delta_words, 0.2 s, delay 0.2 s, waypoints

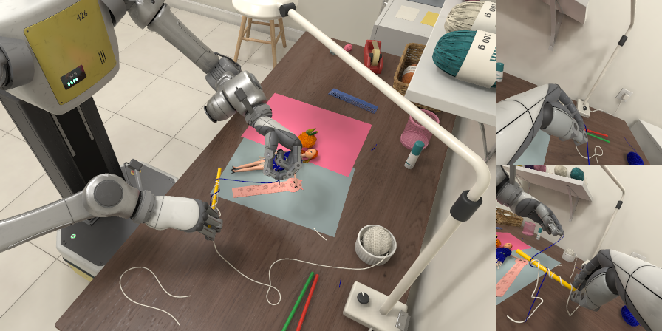R -86 705 437, 37 91 19, 92 -33 -23, 3, tips 17 41 134, 25 60 135, 7 61 135, -11 56 132. L 70 643 516, -13 50 -85, -99 -1 15, 0, tips 19 -46 121, 20 -56 122, 7 -48 68, -11 -47 60. Camera 833, 0 76 65, 100 0 0

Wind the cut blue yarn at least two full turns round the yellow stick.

R right 0 tipaway 0 close 3t495514495i499492497m499495498 L left 7 down 93 away 29 tipright 1t502477487i505521485m500500500r500501500
